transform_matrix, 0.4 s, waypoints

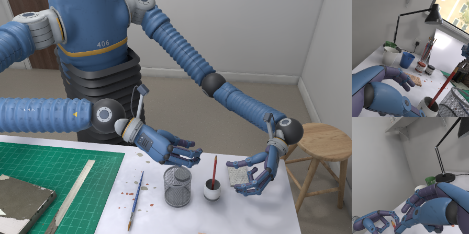R 866 -107 216, 24 83 -50, 96 -27 1, 25, tips 15 22 145, 24 61 142, 7 62 142, -9 32 70. L 923 14 77, -46 -81 -37, -87 50 0, 80, tips 15 6 142, 24 -89 142, 6 -89 142, -9 -32 71. Camera 1271 -468 735, -63 48 -61, 61 79 -1
right matrix: 0.127 0.963 0.238 0.866 0.486 -0.269 0.831 -0.107 0.865 0.010 -0.502 0.216; gripper: 0.025; thumb: 0.015 0.022 0.145; index: 0.024 0.061 0.142; middle: 0.007 0.062 0.142; ring: -0.009 0.032 0.070
left matrix: -0.183 -0.868 -0.461 0.923 -0.323 0.496 -0.806 0.014 0.928 0.001 -0.372 0.077; gripper: 0.080; thumb: 0.015 0.006 0.142; index: 0.024 -0.089 0.142; middle: 0.006 -0.089 0.142; ring: -0.009 -0.032 0.071

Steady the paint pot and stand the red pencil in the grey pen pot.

right matrix: 0.125 0.919 0.373 0.879 0.313 -0.394 0.864 -0.083 0.942 0.008 -0.337 0.159; thumb: 0.015 0.021 0.145; middle: 0.007 0.061 0.142; ring: -0.009 0.031 0.070
left matrix: -0.185 -0.864 -0.468 0.908 -0.323 0.504 -0.801 -0.020 0.928 0.003 -0.372 0.035; ring: -0.009 -0.031 0.071
